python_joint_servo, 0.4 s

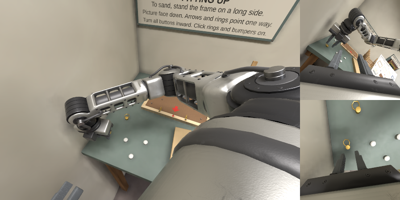R joints 56 31 -79 101 -129 95 124, 420 -136 49, 11 -17 -98, -84 -54 0, 30. L joints -29 9 -7 124 92 -58 -52, 283 18 151, 36 -93 0, -78 -30 55, 49. Torso joints 484. Base. Head -47 46. Camera 95 -59 539, 47 -51 -72, -73 -68 0
right.servo_j([0.969, 0.544, -1.371, 1.764, -2.259, 1.658, 2.170])
right.gripper.move(0.030)
left.servo_j([-0.502, 0.161, -0.128, 2.164, 1.604, -1.013, -0.903])
left.gripper.move(0.049)
torso.move(0.484)
base.move(0.000, 0.000, 0.000)
head.move(-0.825, 0.801)

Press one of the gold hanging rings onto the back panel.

right.servo_j([0.955, 0.550, -1.386, 1.728, -2.279, 1.608, 2.117])
